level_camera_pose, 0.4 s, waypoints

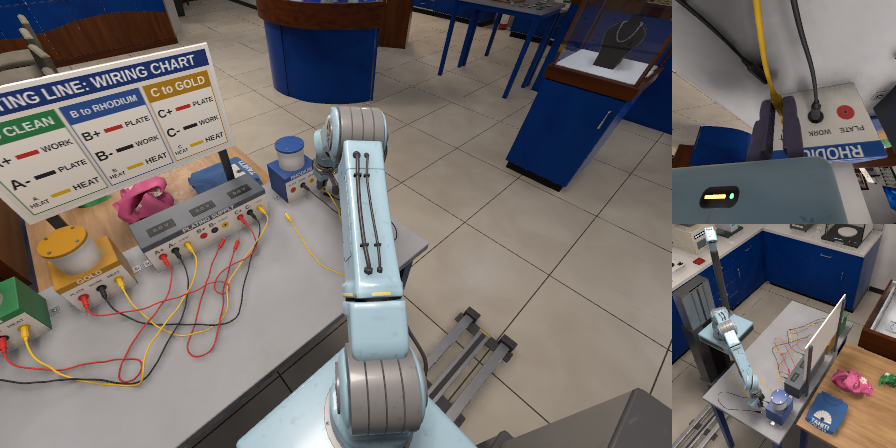R -53 649 797, -18 96 20, -76 0 -65, 11. Base. Camera 713, 0 73 69, 100 0 0
R487662449482596520424500435011 B500500500

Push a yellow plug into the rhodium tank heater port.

R484663452483596521424500435000
